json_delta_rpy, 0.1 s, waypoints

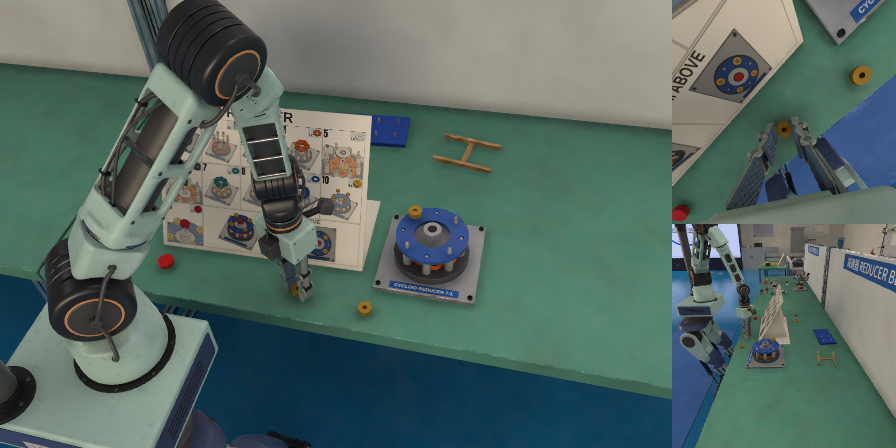R 315 -157 25, 0 -1 -100, -49 -87 0, 24. Base. Camera -388 -499 1024, 64 23 -74, 25 -96 -8

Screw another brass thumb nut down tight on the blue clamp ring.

{"arm": {"position": {"x": 0.0, "y": 0.0, "z": 2.0}, "rotation": {"roll": 0.2, "pitch": 0.1, "yaw": -0.7}, "grip": 0.11}, "base": {"forward": 0.3, "left": -0.1, "turn_left": 0.0}}
